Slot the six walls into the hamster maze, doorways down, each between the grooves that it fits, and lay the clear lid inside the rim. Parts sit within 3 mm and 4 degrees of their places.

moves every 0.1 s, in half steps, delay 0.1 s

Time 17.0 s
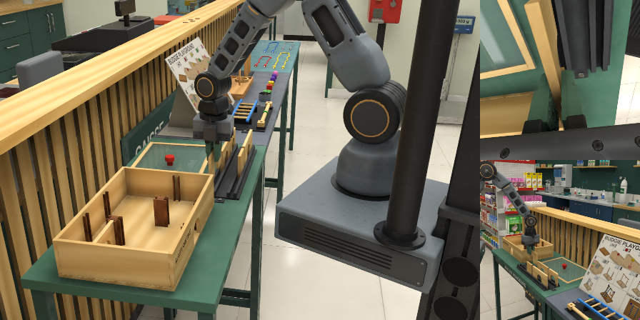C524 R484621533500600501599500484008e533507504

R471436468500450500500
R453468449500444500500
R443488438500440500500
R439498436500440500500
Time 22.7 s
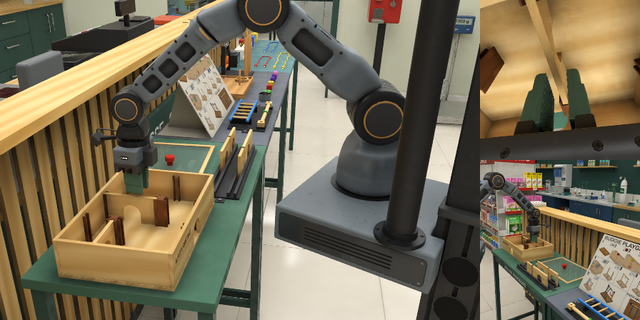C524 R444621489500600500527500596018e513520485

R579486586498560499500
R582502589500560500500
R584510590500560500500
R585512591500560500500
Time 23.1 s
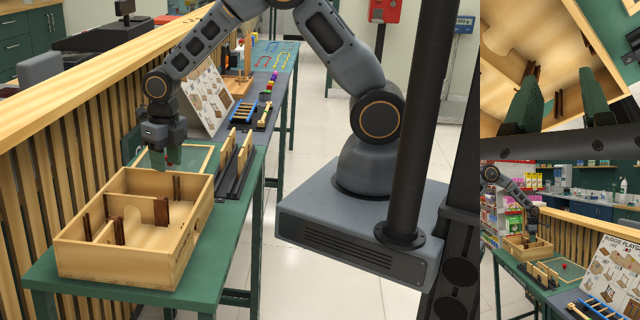C524 R460616507500600500565500576044e524511492

R585510591501558498500
R584510590501558498500
R582510589501558498500
R582510589503558499500
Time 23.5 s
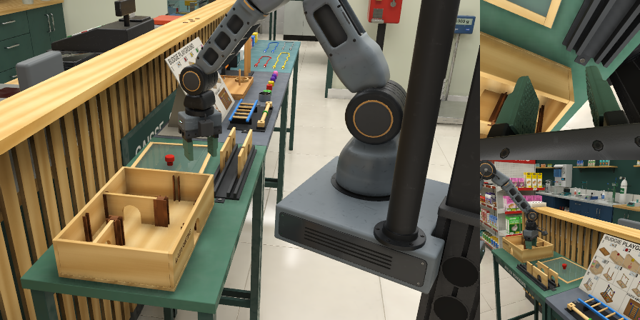C524 R479618527500600499592500539052e532507501

R573508581503552499500
R564508570500544500500
R551506557500536500500
R539506543501528498500
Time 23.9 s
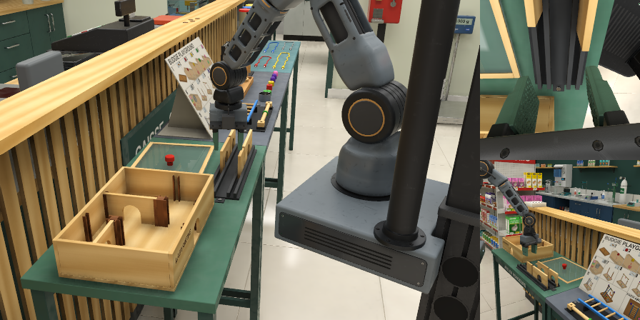C524 R495620545499600499600501500052e539506509

R526504530501518498500
R514502518500510500500
R507500508500506500500
hold
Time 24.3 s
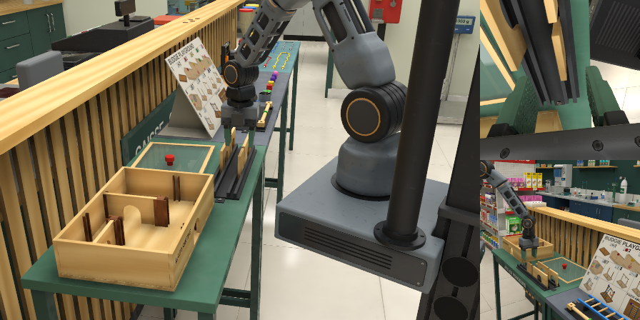C524 R502621552500600499599500484052e541506512

hold
R500510504502498501474
R501520507
R502532510501500498500
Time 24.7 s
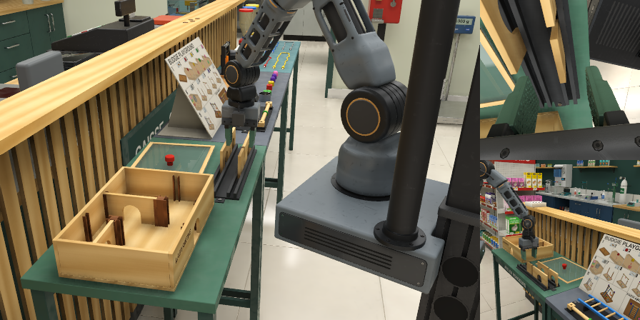C524 R502622553500600500599500484052e541507513

R501540512
R500540509
R501536503
R502526501
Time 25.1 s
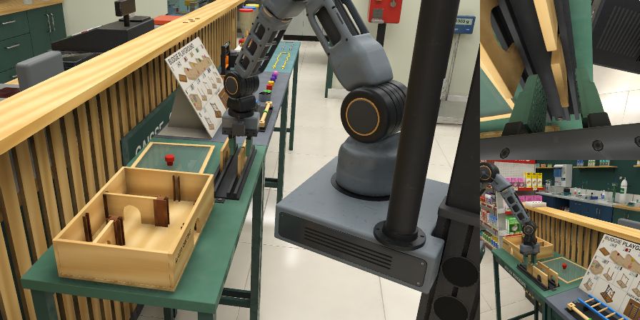C524 R502630555500600500599500484028e537511517

R500514500
R500506500
R500502500
hold
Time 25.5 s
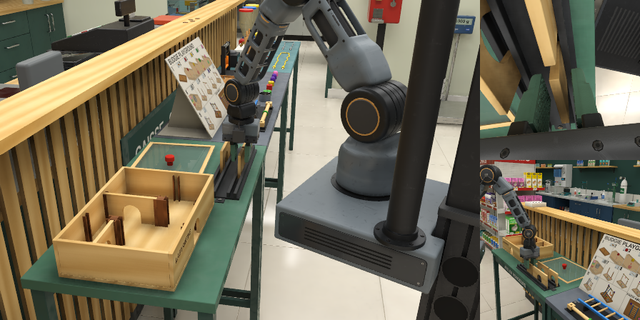C524 R502634555500600500599500484026e536513519

R500500500500500500474
hold
hold
hold
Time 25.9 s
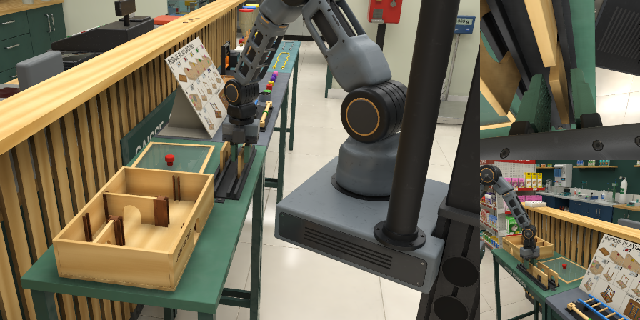C524 R502634555500600500599500484019e535513519

hold
hold
hold
hold
R500486500
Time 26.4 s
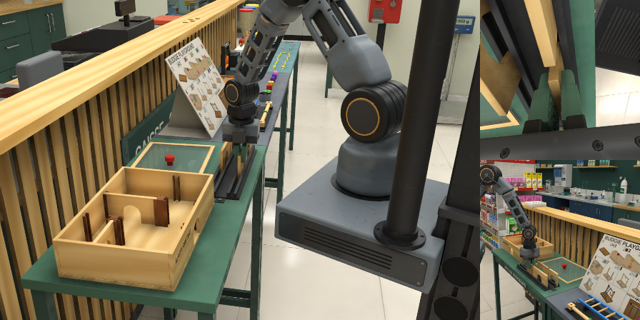C524 R502634555500600500599500484007e535513519

R500468500
R500438500
R499412497500498500500
R493396488500486500500
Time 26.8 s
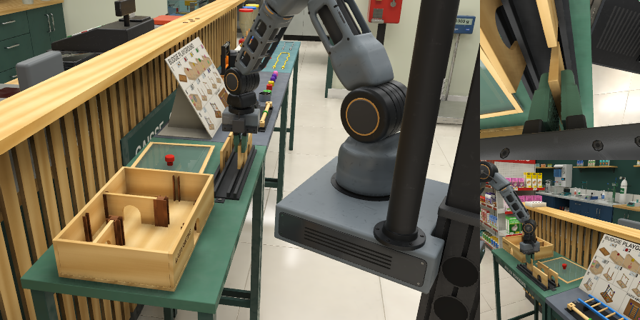C524 R502624555500600501599500484007e539509516

R479398475500472500500
R454436447500462500500
R430476418498456499500
R418496406498454499500
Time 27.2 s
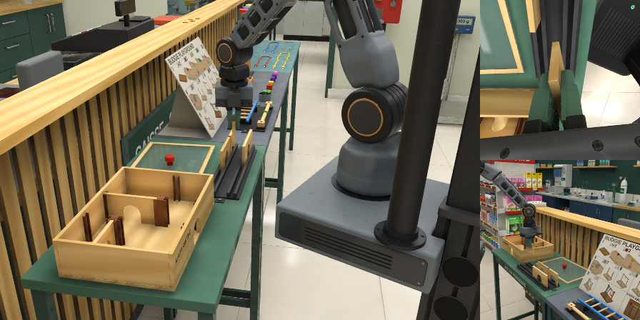C524 R495606546500600501600500506007e546501504

R417500404500454500500
R419502404499454502500
R419502404497452501500
R416502405498452499500
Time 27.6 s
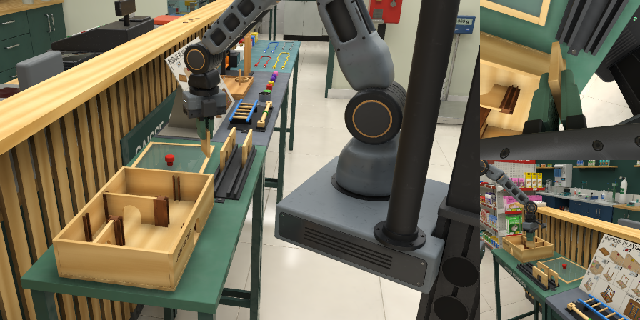C524 R477606525500600501591500541007e539502497

R416502405499452502500
R419502404499454502500
R417500404497454501500
R416500405498452499500
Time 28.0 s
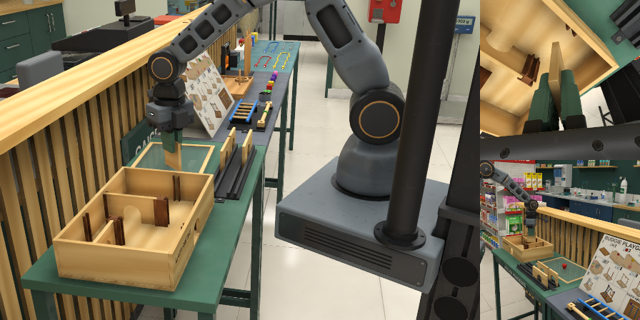C524 R459606503500600501571499570007e530506491

R416502405500452500500
R417502404499454502500
R420502407499456502500
R426502417499458502500
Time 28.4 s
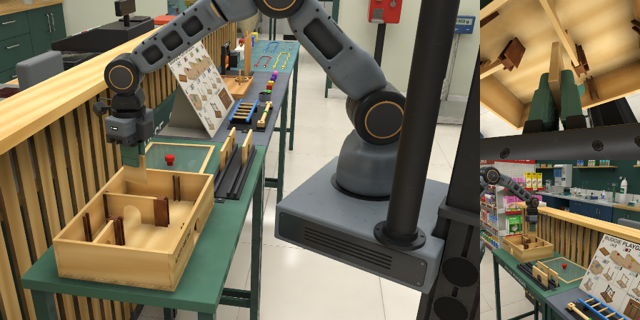C524 R441606482500600501542499591007e518514483

R437504428497464501500
R451512444497474501500
R464520459500484500500
R480520477500492500500
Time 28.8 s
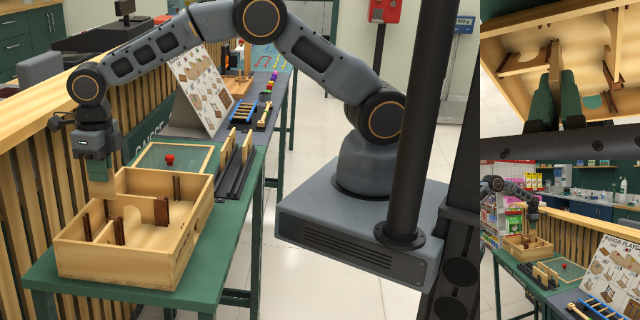C524 R429608468500600500520500598007e509525476

R491518491
R498510499
hold
hold
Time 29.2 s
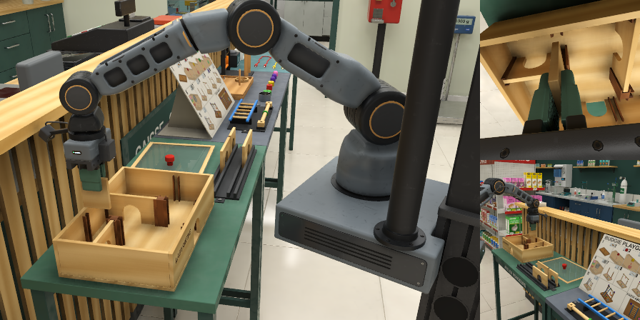C524 R427611465500600500517500598007e506529474

hold
R497506501502500501500
R496512503
R496516503
R496516503
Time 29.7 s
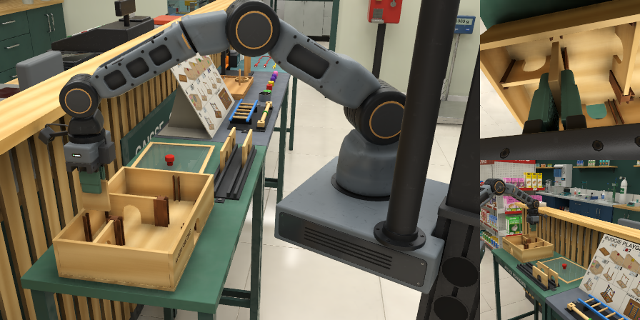C524 R427612466500600501517499598007e506530474

R497516501
R497514501
R498512499
R500516500
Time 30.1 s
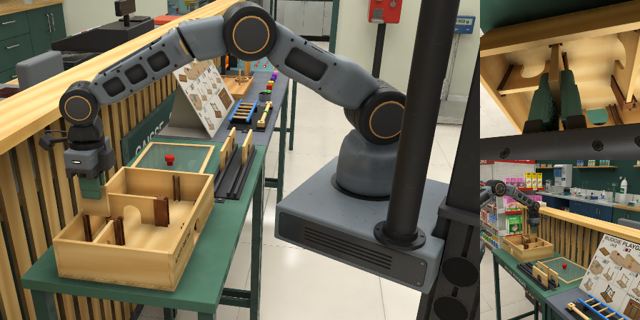C524 R426616466500600501517499598007e504532474

R500526500
R500536500
R500544500
R499546502
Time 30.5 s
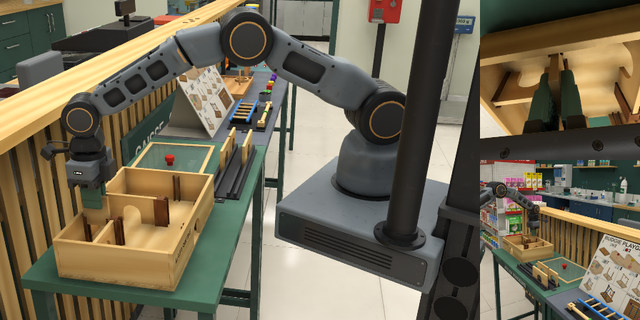C524 R426622466500600501517500598007e503534474

R499544502
R499538502
R499528502
R499518502
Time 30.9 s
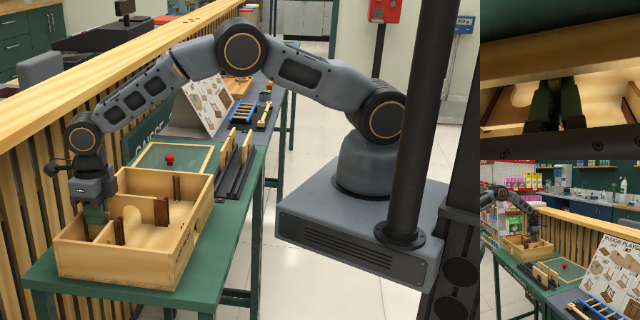C524 R426632466500600500517500598007e501539474

R499510502
hold
hold
R499500502500500500511
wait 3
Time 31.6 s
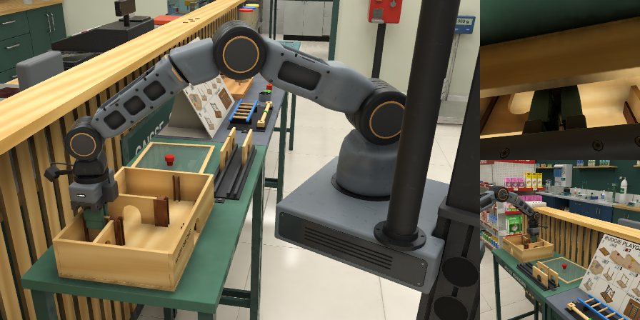C524 R426633466500600501517500598007e500540474

hold
hold
R501496498
R500486500
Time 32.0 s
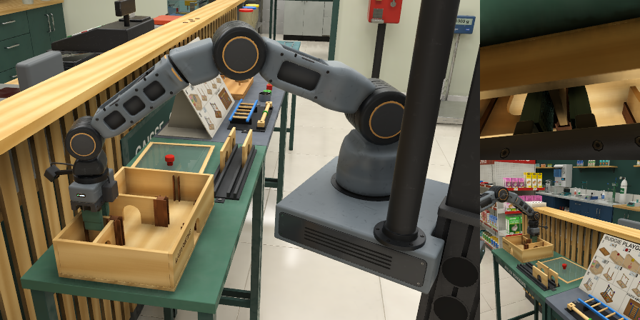C524 R426634466500600501517500598018e500540474

R502468501
R505440504500508500500
R511422514500520500534
R531432546500534500500
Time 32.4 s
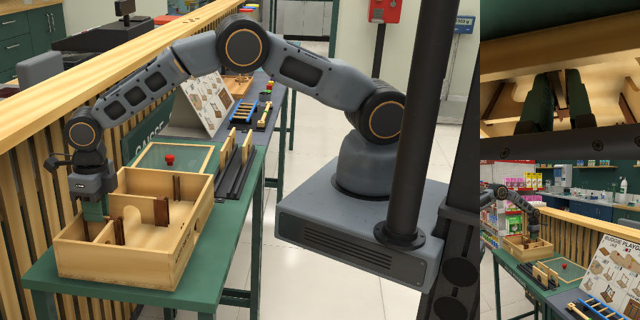C524 R427626466500600501520500598018e502536474

R554458578501542498500
R566484595501546498500
R568500600500546500500
R569506601500546500500
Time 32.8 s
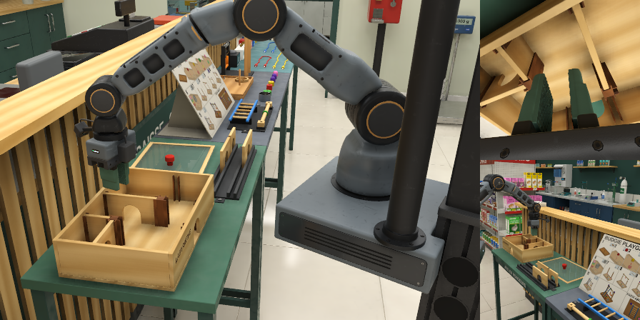C524 R437616481500600501548499588025e510522481

R569508601500546500500
R569508601500546500500
R568508600501546498500
R568508600501544498500
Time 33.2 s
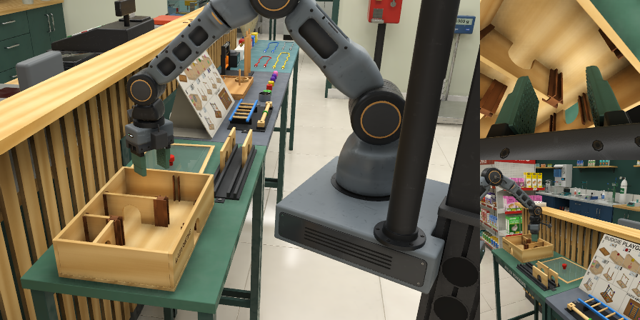C524 R452617504499600500576500565052e519515492

R568508600500544500500
R569506603500546500500
R569506603501546498500
R568508600501546498500
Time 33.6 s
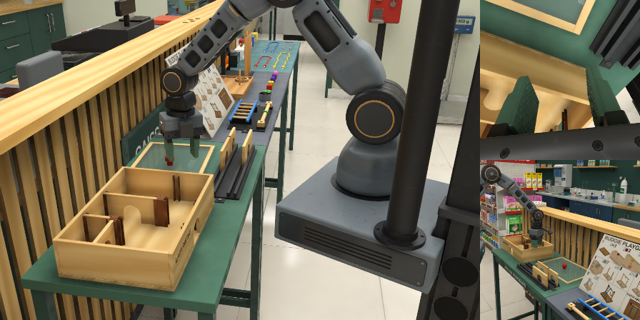C524 R467619527500600500594500535052e526511502

R564506599500544500500
R558506587500538500500
R552506578501534498500
R541504563501528498500
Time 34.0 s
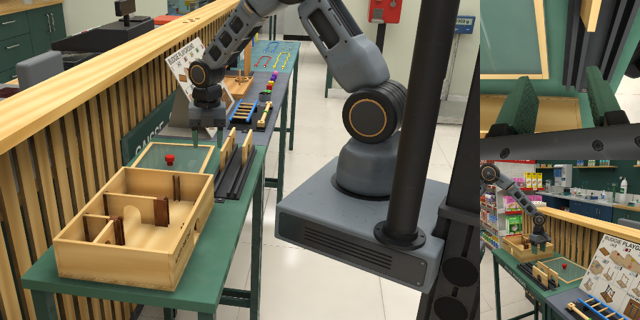C524 R480620546500600499600500506052e531511511

R531502548500520500500
R520502532502514501500
R511502519503508499500
R505500509501504498500
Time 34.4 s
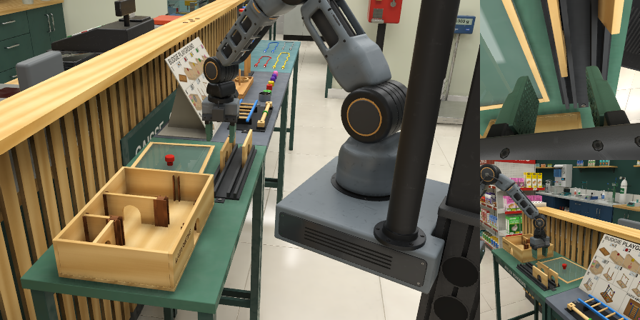C524 R489621560500600500599500485052e534512517

R501500503
hold
hold
R503506508500500500474
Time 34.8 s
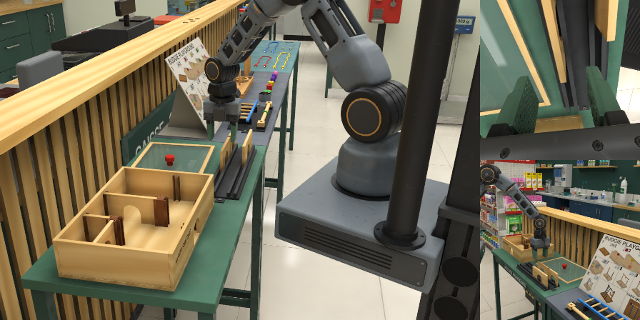C524 R489621561500600500599500483052e534513517

R505516518
R505528527
R506538529
R503542521
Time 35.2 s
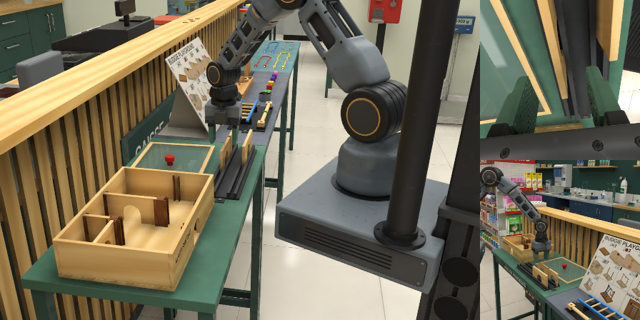C524 R490626565500600500599500483052e533515520

R501540512
R500528504502500501500
R502518501
hold
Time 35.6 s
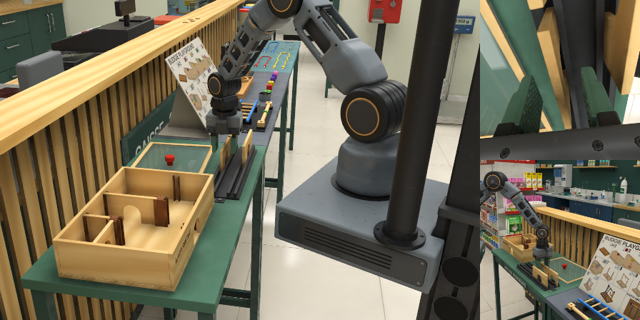C524 R491633567500600500599500483039e531520525

R500502500
hold
R500500500500500500474
hold
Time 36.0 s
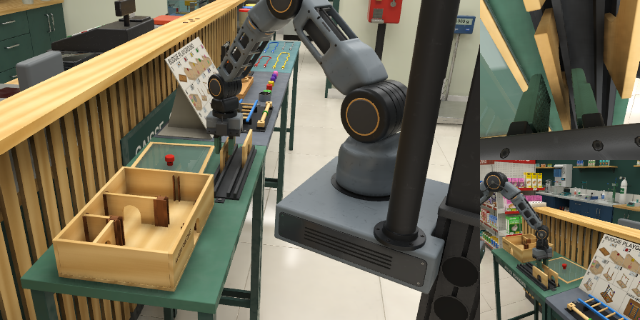C524 R491634567500600501599500483022e530521525

R500502500
hold
hold
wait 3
R500486500
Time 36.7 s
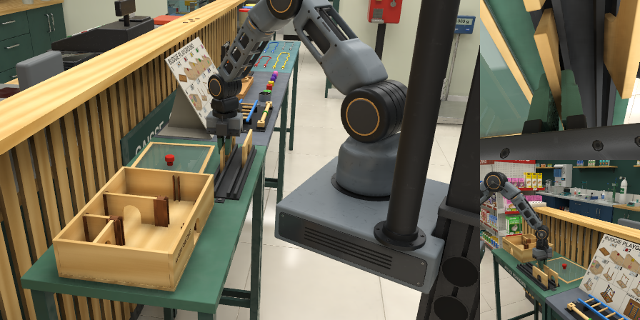C524 R491634567500600501599500483008e530521525

R500468500
R501438498
R500412496
R493396486
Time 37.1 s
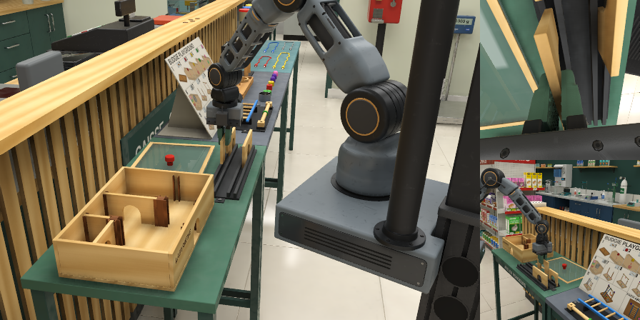C524 R491624567500600501599500483008e533517522

R486398469
R469436435
R453476403498500499500
R447498387
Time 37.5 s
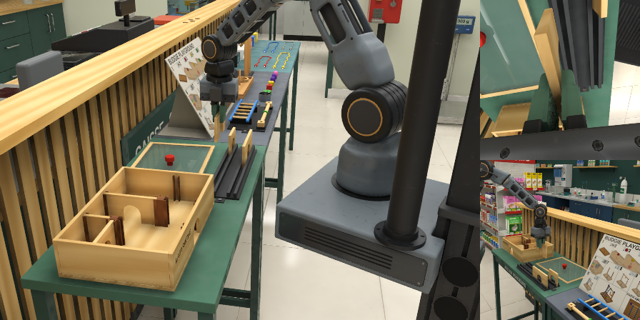C524 R486606556500600501599500483008e539507512

R447502387
R447502387
R446500389
R447500387
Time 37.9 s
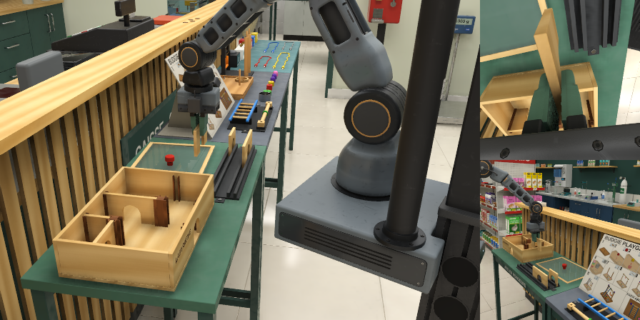C524 R474606531500600501599500483008e536505501

R450502390
R454502401
R459504414
R465510433
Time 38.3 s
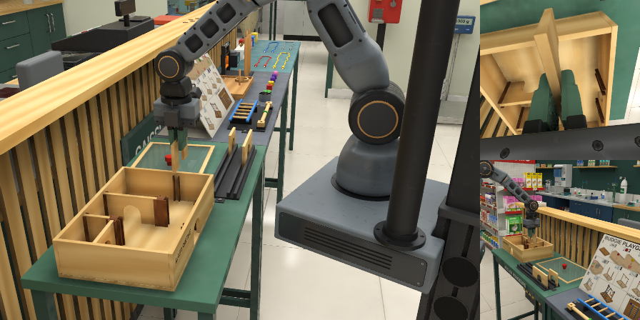C524 R464606508500600501599500483008e531505492

R475520450
R486522473
R495518491
R499510497
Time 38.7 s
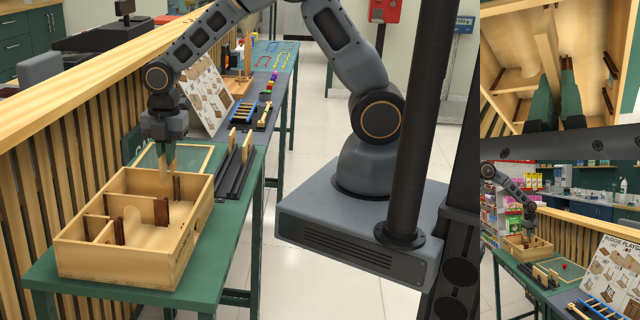C524 R459610499500600500599500483008e527508488

hold
hold
hold
R501504503
R503508504
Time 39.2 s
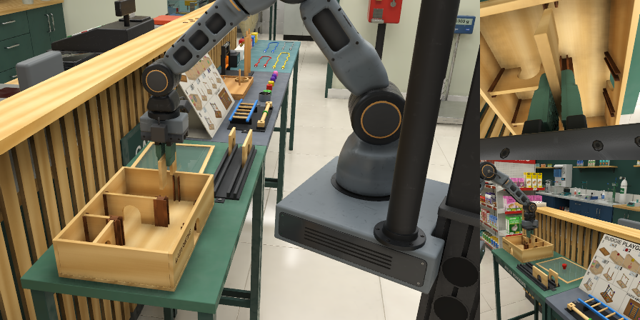C524 R459611499500600500599500483008e526508488

R501512503
R501516503
R501516503
R501512503
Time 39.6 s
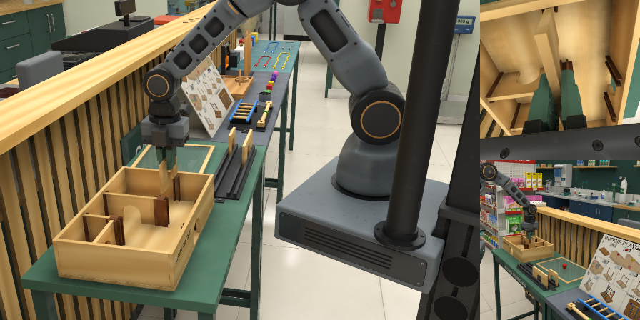C524 R459614499500600500599500483008e525509489

R499512502
R499518502
R499526502
R500536500
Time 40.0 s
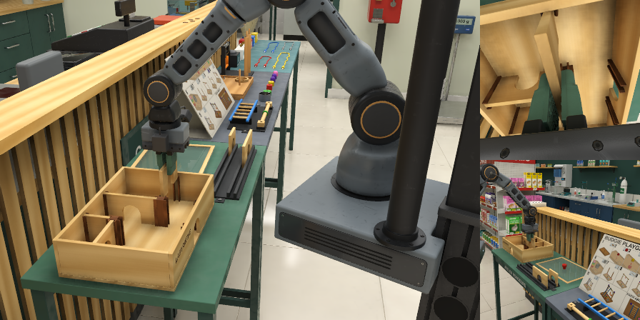C524 R459618499500600500599500483008e523511489

R500542500
R502546501
R499544502
R499540502
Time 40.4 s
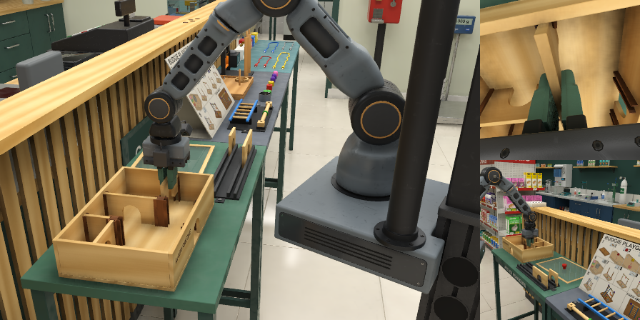C524 R459627499500600500599500483008e519515490

R501528503500502500500
R501518503
R501510503500500500500
hold
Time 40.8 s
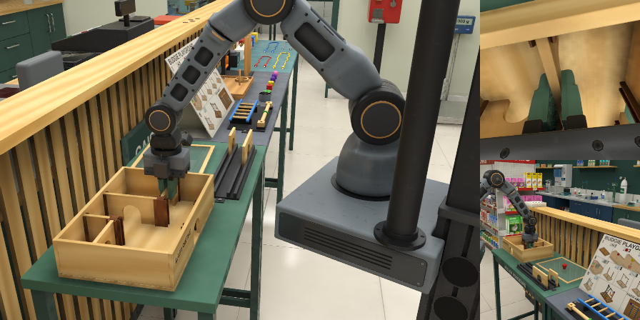C524 R459633499500600501599500483008e515518490

hold
R500500500
hold
hold
hold
R499500502500500500510
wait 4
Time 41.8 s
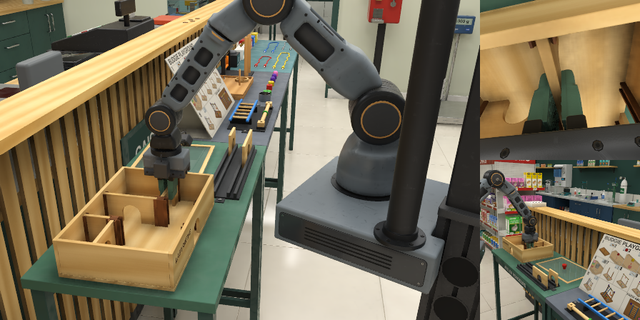C524 R459633499500600501599500483008e515518490

hold
R500494500
R500484500
R504464502
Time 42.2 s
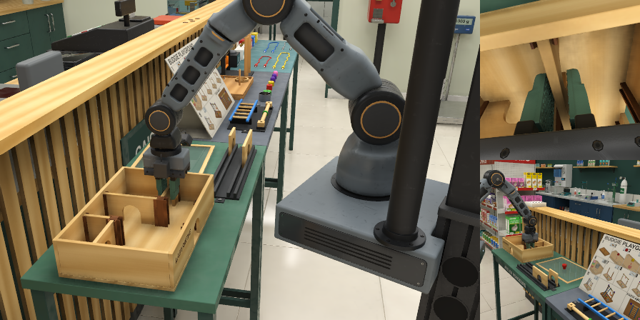C524 R459633499500600501599500483018e515518490

R505436504
R515424520500500500534
R536440555
R554466583
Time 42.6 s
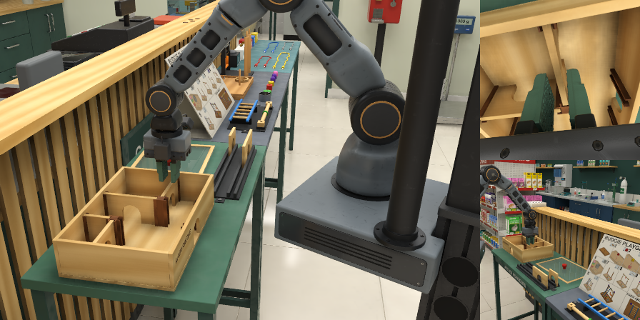C524 R461620501500600501599500483018e522511490

R561490595
R565506597500500500500
R568512600
R567510602
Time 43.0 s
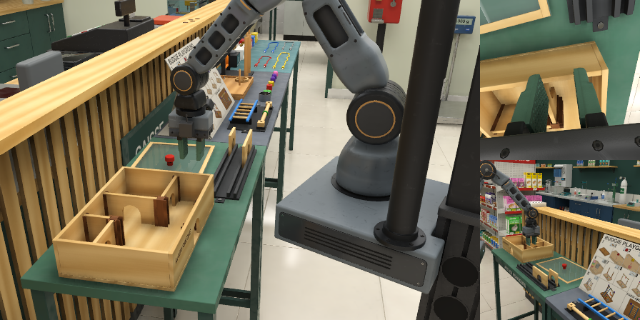C524 R474616521500600500599500483034e531507498

R565510601
R564510599
R564510599
R563510596
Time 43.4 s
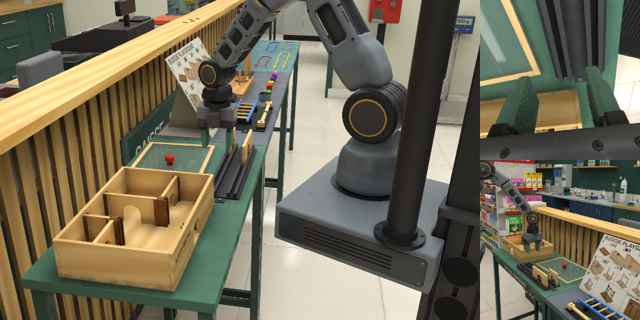C524 R488619544500600500599500483052e536507508

R556510584
R546508570
R536506559
R526506543
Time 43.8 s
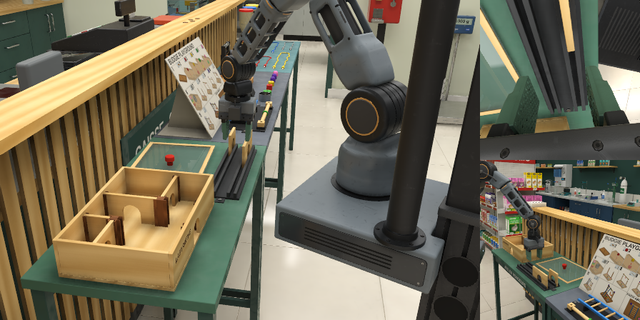C524 R501620562500600500599500483052e540509517

R516504527
R511502514
R504500506
hold
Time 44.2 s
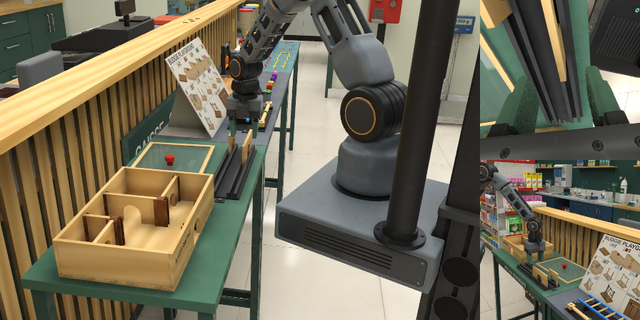C524 R505621569500600500599500483052e542511521

R500500500
hold
R501502503500500500474
R502508510
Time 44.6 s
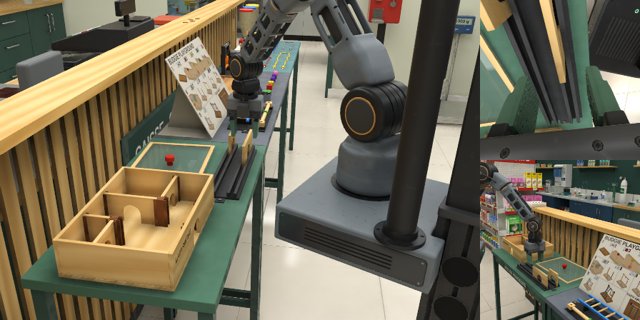C524 R505621569500600500599500483052e542511521

R504518520
R506532529
R505540531
R504542520
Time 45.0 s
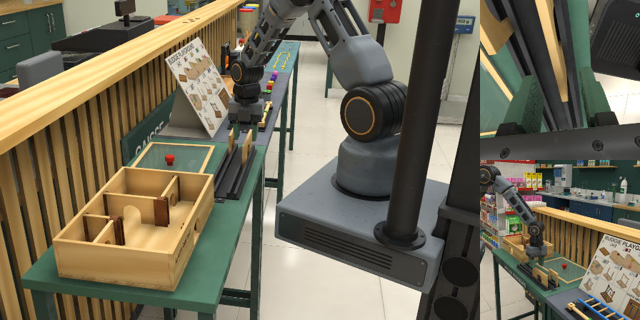C524 R506627574500600500599500483037e541514525

R503536508
R501526503
R499514502
hold
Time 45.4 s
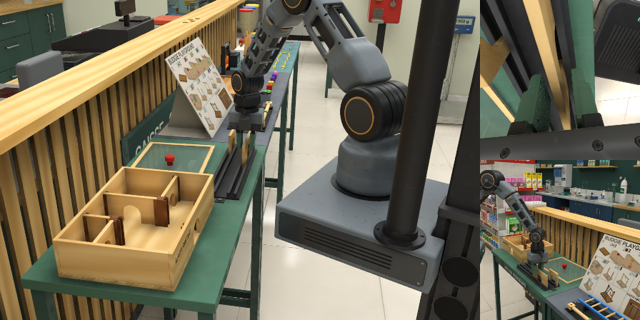C524 R506634576500600500599500483026e538519529

hold
R500500500500500500474
hold
hold
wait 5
